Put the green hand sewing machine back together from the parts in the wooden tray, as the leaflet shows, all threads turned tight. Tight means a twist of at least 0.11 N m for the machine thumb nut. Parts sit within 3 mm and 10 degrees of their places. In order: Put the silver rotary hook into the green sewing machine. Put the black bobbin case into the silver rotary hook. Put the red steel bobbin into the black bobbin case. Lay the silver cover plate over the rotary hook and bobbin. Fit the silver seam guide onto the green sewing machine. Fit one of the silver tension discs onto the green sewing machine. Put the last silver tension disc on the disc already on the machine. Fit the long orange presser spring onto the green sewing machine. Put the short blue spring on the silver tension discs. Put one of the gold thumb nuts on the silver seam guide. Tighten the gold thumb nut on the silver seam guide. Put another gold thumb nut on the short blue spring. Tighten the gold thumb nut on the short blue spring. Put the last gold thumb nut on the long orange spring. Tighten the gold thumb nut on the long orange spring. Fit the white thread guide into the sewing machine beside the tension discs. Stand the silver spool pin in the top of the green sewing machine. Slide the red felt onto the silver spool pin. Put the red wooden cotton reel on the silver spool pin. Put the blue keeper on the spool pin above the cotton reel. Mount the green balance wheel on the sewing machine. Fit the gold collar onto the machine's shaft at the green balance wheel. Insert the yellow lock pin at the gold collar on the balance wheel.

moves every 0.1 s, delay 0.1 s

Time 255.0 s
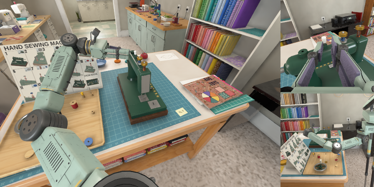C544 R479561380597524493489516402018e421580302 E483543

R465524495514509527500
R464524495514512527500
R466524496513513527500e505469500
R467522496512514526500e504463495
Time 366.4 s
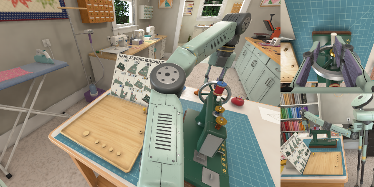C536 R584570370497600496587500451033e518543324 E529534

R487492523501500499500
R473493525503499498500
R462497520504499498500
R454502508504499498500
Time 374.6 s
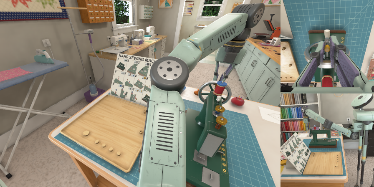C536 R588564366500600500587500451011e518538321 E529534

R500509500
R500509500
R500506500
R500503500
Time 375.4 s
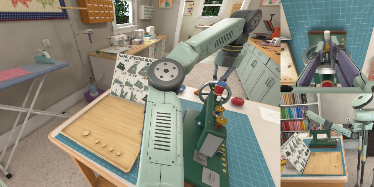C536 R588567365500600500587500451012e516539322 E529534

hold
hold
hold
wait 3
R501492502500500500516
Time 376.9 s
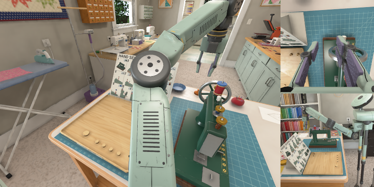C536 R570553377509598515587500450040e498533318 E529534

R474493498503500498500e472507500
R485497499e485506501
R495499500e496502501
hold
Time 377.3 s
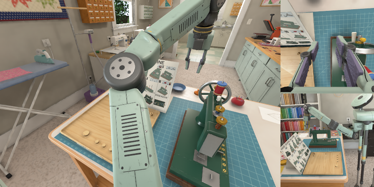C536 R560550377511597519587500450040e490535318 E529534

hold
hold
hold
hold
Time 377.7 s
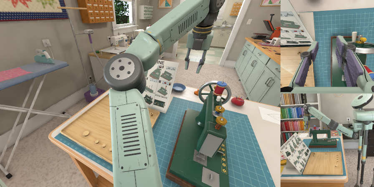C536 R560551377511598519587500450040e490535318 E529534

hold
hold
hold
hold
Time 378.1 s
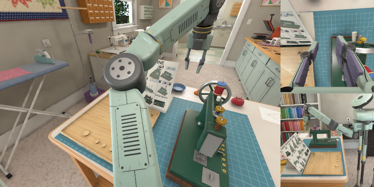C536 R560551377511598519587500450040e490535318 E529534

hold
hold
hold
hold
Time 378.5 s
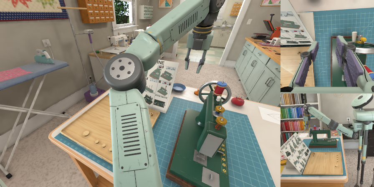C536 R560551377511598519587500450040e490535318 E529534

done
